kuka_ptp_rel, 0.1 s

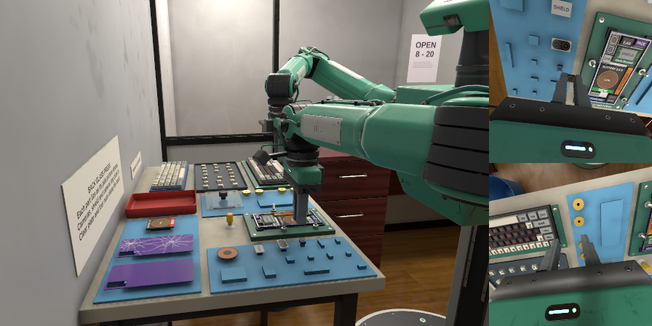R joints 132 51 -123 124 -68 78 -118, 459 -235 117, 0 0 -100, -2 100 0, 36. L joints 102 32 -96 115 100 -86 -97, 489 84 65, 0 0 -100, 3 -100 0, 12. Torso joints 464. Base. Camera 692 735 377, -12 -95 -27, -99 13 -1

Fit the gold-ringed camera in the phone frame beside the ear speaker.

L: PTP_REL {A1 -0.51, A2 -2.26, A3 0.21, A4 -3.45, A5 -0.09, A6 -0.21, A7 -1.14}
L: GRIP(10.3)
